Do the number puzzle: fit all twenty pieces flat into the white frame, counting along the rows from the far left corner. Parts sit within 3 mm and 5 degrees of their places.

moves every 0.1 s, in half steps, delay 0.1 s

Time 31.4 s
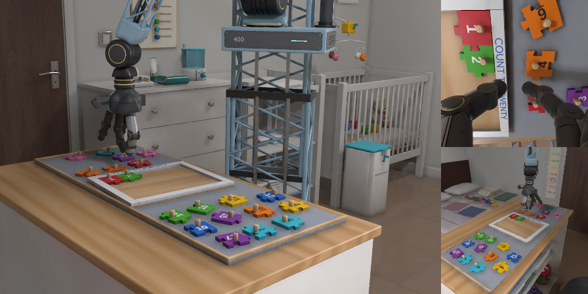C514 R429597651500600500445499583022t500476676i530622660m500522678r470622660e484425644

R480500616502484499500
R481504609500484500500i500502498r500502498e419484577
R483510601499486498500e424492577
R487518579499490498500e433504565
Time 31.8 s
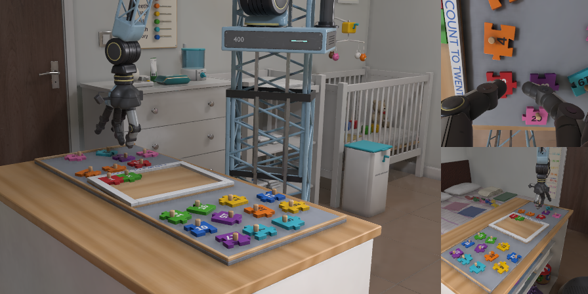C514 R425597675500600501435499576022t500476676i530623659m500522678r470623659e466420660

R490524556502492499500e447514548
R495522528e466514528
R499518510e480512513
R501510502e492508502
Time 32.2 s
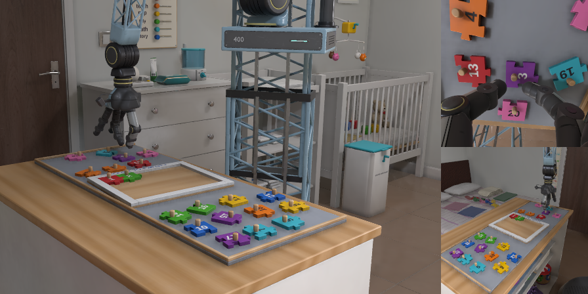C514 R423601688501600501430500572022t500476676i530623659m500522678r470623659e454421671

Re497502499
hold
hold
R500512500e491510505
